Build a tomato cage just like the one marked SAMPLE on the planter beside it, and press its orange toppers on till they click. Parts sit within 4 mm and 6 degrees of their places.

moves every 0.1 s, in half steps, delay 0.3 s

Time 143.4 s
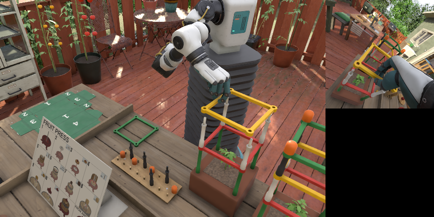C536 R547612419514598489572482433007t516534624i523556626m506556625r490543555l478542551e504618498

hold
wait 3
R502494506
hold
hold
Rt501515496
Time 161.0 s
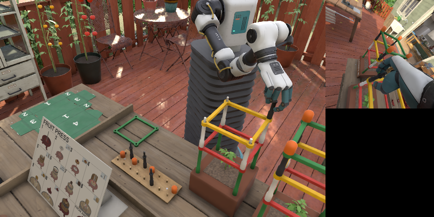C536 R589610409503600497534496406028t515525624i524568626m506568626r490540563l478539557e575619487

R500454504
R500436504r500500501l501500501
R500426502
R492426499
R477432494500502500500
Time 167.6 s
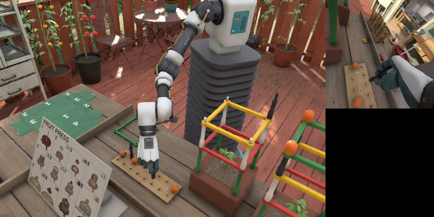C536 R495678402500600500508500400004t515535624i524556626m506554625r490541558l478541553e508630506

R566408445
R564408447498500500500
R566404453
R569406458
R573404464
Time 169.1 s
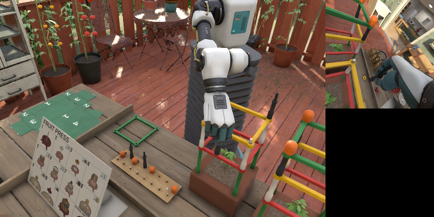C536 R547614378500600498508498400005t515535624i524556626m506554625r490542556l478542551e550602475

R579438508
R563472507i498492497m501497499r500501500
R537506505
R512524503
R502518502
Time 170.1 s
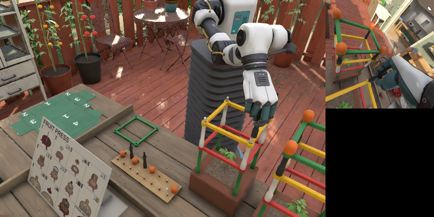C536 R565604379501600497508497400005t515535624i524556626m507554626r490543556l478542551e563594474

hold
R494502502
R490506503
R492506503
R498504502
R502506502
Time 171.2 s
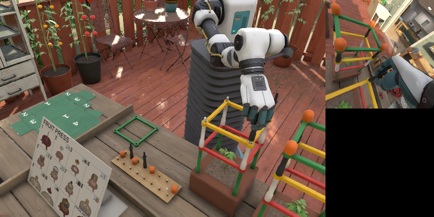C536 R564607379501600497508497400005t515535624i524556626m507554626r490543556l478542551e562597474

R502504504
R502500504
hold
hold
hold
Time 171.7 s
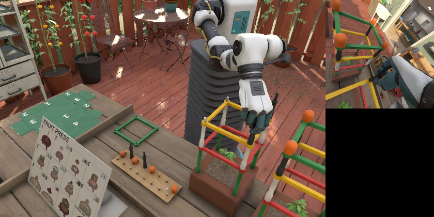C536 R564610379501600497508497400005t515535624i524556626m507554626r490543556l478542551e562599475

Rt503511497m499496498
Rt502509498i498494498m499497499
Rt501503499i499498499m500499499
Rt500499500i500501500m501501500
Rt500497500i500503500m501504500
Rt500495500i500505500m500506500
R500498502t500489500i500512499m500515500r500500503l500499504
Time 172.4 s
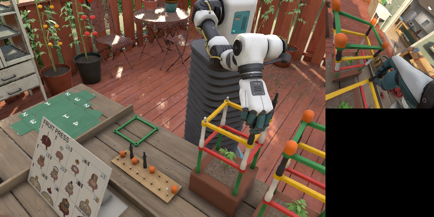C536 R564610379501600497508497400006t515534624i524557626m506554625r490543556l478542551e562599475

Rt500493500i500510500m500512500r500499504l500499503
Rt500497500i500506500m500507500r500498507l501498506
Ri500501500m500501500l501500503
Rr500501503l500500503
R502492504r500500502l500500502
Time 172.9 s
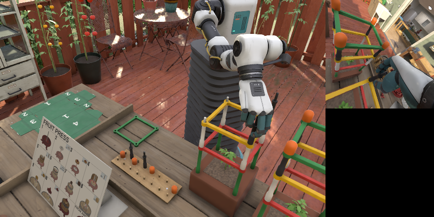C536 R564611379501600498508497400029t515525624i524569626m507569625r490541560l478540555e562599475

R502474504r500500502
R502454504
R502434504r500499501l501500501
R500430506r500499501
R493426511500502500500
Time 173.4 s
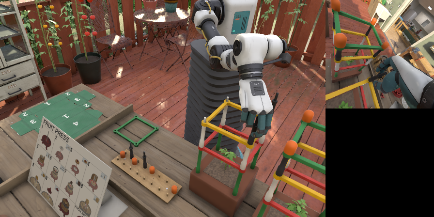C536 R564607379501600497508497400028t515526624i524568625m507569625r490541565l478540558e562597474

R479436518500506500500l500499501
R452474532500512500500
R428518548500520500500
R410552557502524500500
R406558560502524500500
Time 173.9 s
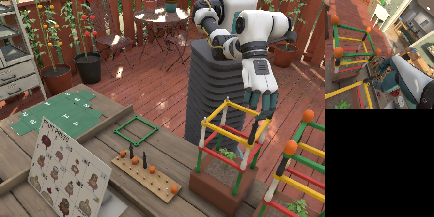C536 R562593381501600497506497400028t515526624i524568625m507569625r490540566l479539560e561589473

R409560561502524500500
R413562561502524502500
R414564559502524502500
R416566557502524500500
R416570555502524500500
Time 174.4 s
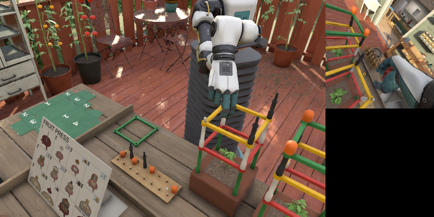C536 R538607395500600498484498401028t515526624i524568625m507569625r490540566l479539560e545612479

R418574555502522500500
R422576552500520500500
R424578550500520500500
R426582548500520500500
R428584548502520500500
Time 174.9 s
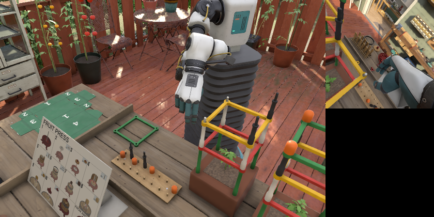C536 R520623407500600499468499405028t515526624i524568625m507569625r490540566l479539560e522627494

R430586548502520500500
R430586548502520500500
R431586546500520500500
R431586546500518500500
R433588543500518500500
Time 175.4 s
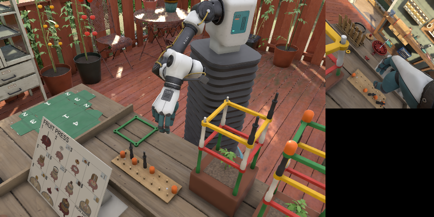C536 R500646419500600500451500413028t515526624i524568625m507569625r490540566l479539560e498629514

R435590543500518500500
R447590536500516500500
R458592527500512500500
R475592518
R487590511500504500500
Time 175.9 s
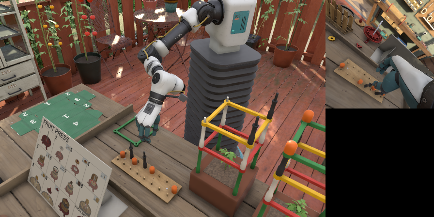C536 R484668429500600500438500421028t515526624i524568625m507569625r490540566l479539560e485623529

R496586504
R502580502
R504570500500500502500
R502552502
R502528500
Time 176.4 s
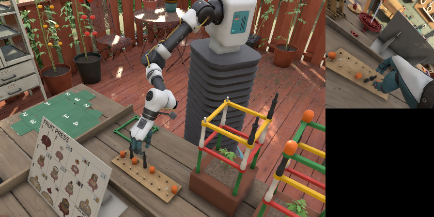C536 R480688431500600500436500423028t515526624i524568625m507569625r490540566l479539560e494635532

hold
R502498500
hold
hold
hold
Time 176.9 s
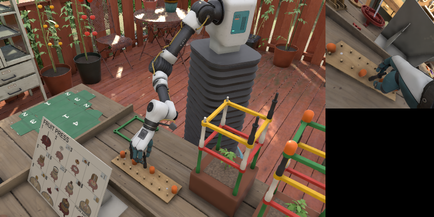C536 R481698431500600500436500423028t515526624i524568625m507569625r490540566l479539560e499640531

hold
R502498500
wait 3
R502496500t500505500i500495500m500495500
R502496498
Rt500505500i500495500m500495500
Rt500504500i500495500m500495500
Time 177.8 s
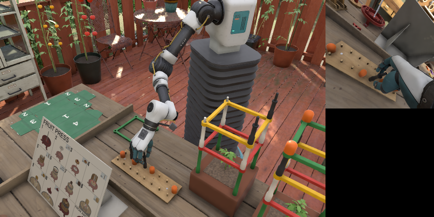C536 R481698431500600500436500423023t515528624i524566625m507566625r490540566l479539560e500640531

Rt500504500i500495500m500495500
Rt500504500i500495500m500495500
Rt500505500i500494500m500495500
Rt500505500i500494500m500495500
Rt500502499i500498499m499499499
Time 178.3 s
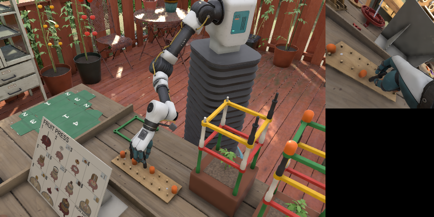C536 R481698431500600500436500423009t515534625i524558626m507559625r490540566l479539560e500640531

R500494502t501506498i499498499m499498499r500500499l500500499
R500480502t501511496i499497498m499496498r500500497l501500497
R502460500t501513496i498494498m500495498
R506442500r500500497l501501497
R514430497500500498500i498493498m500495498r500500497l501500497
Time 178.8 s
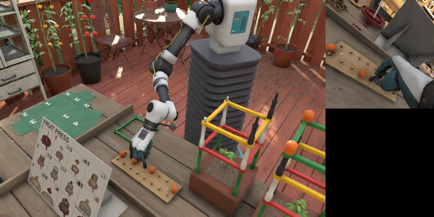C536 R480697431500600500436500423006t515535624i524557626m506557625r490540565l479539559e499639531

R525414490500498500500
R541402481500494500500r500500497l500500498
R554394474500492500500r500500497l500500498
R562392471500492500500
R566390471500492500500r499501498l500501498
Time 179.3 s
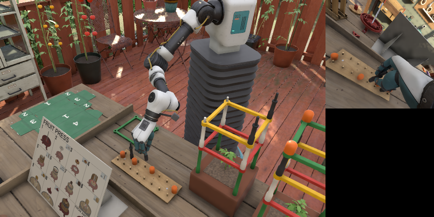C536 R486678428500600500437500422005t515536624i524557626m506557625r491540560l479539554e493633530

R566390471500492500500
R566392471500490500500
R566392471500490500500r500501499l500501499
R566390471498490500500
R564390471498492500500
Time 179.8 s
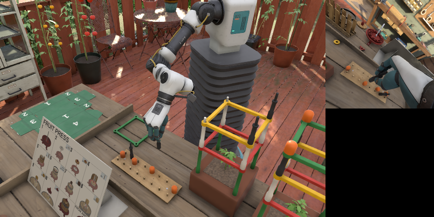C536 R499655422500600499442499418005t515536624i523557626m506557625r490541558l479540552e499632518

R566390471500492502500r500501499l500501499
R566390471500492502500
R566390471500490500500
R564390473498490500500
R564390473498492500500
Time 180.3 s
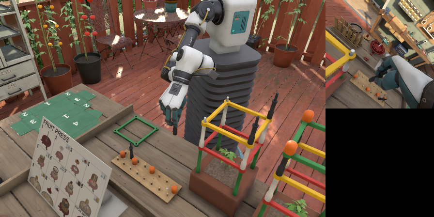C536 R515629414499600499449499414005t515536624i523557626m506557625r490542556l478542551e520631498

R564394473498492502500
R564404473500492502500
R560424475500492502500
R541470485500494500500
R520510494
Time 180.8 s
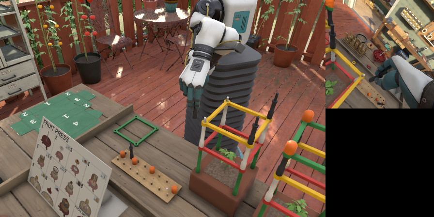C536 R530604407499600498455498411005t515536624i523557626m506557625r490542556l478542551e542617481

R504524502
hold
hold
hold
R504498504
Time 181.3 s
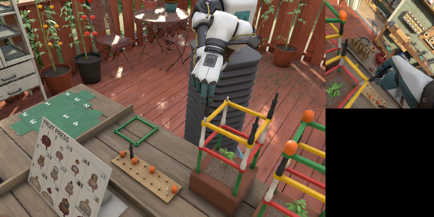C536 R535603404499600498457498410005t515536624i523557626m506557625r490542556l478542551e547615480

hold
hold
R500496502t500511496i499493497r499501500
hold
hold
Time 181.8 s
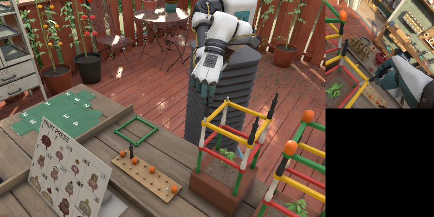C536 R535604404499600498457498410005t515536624i524557626m506557625r490542556l478542551e547615480

hold
hold
hold
R502496506
hold
hold
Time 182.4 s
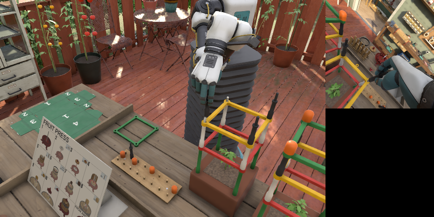C536 R535604404499600498457498410005t514536624i524556625m506557625r489543556l478542551e547615480

hold
R500500504494500504500
R500504506493500509500
R500506506
R500504504t502511497m500494497
R502508502
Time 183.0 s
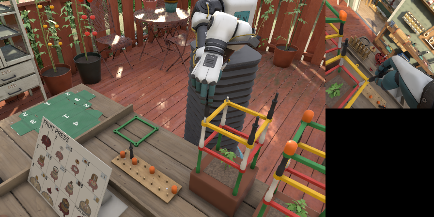C536 R535604405497600496458495410005t514536624i524556625m506557625r489543556l478542551e547617481

R502512504
R502514504498500500500
R502514504
R500512504
R500510502
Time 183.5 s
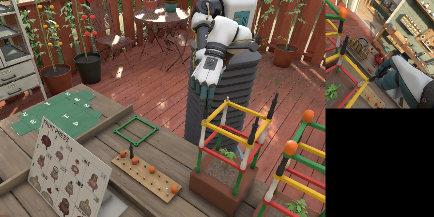C536 R535608405495600495458493410005t515536624i524556625m507556625r489543556l478542551e547620483

R502506502
R502504502
hold
hold
hold
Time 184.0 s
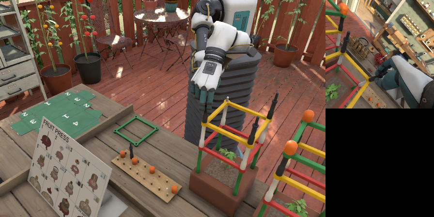C536 R535610405495600494458493410005t515536624i524556625m507556625r489543556l478542551e546622484

Rt501506499i499497499m500497499
Rt500499500i500499500m500499500
Rt500498500i500502500m500502500
Rt500496500i500504500m500504500
Rt500491500i501512500m500512500r500499502l500499501
Rt500491500i500512500m500512500r501497503l501498505
Rt500495500i500507500m500507500r500498506l500499504
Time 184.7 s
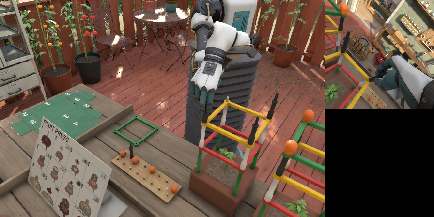C536 R535611405495600494458493410012t515532625i524559625m507559625r489543556l478542551e546622484

Rr500499504l501498504
Rm500499500r500500503l501499504
Rr500500502l501499504
R502484504r500500502
R502464504r500500502
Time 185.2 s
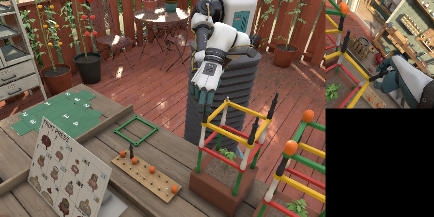C536 R535611405495600494458493410028t515525625i524568625m507568625r490540562l479539556e546622484

R502442504r500500502l500500501
R502430504r500500502
R498424504500498500500
R492422503502494500500
R478442504504484500500
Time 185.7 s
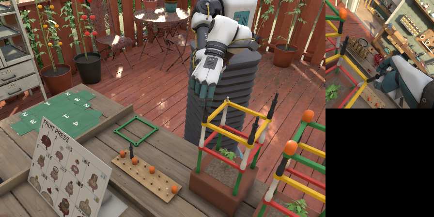C536 R535601405495600494458493410028t515525625i524568625m507568625r490540566l479539560e548616481

R464474503504472498500
R452506504506464496500
R448520504506462496500
R456520506506466496500
R470516506504474498500
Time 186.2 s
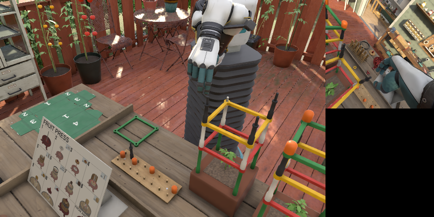C536 R529593405497600497472496404028t515525625i524568625m507568625r490540566l479539560e540608478

R484506505502482498500
hold
hold
hold
hold
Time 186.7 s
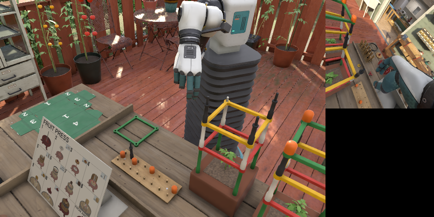C536 R522597405500600500492500400028t515525625i524568625m507568625r490540566l479539560e527609481

hold
B496498500
B489493500
B480488500
B473484500
B466480500
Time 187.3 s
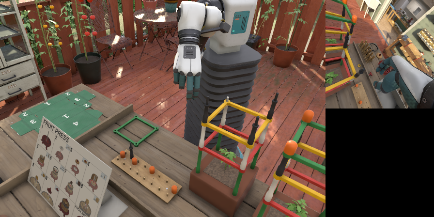C536 R520597407500600500492500400028t515525625i524568625m507568625r490540566l479539560e525609482

B462477500
B459476500
R506498500 B458475500
B459476499
B461477499
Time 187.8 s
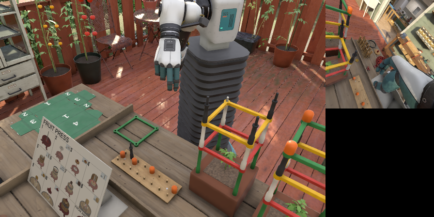C536 R504597420500600500492500400028t515525625i524568625m507568625r490540566l479539560e510609496

B464479500
B469482500
B477486500
B485490500
B493495500
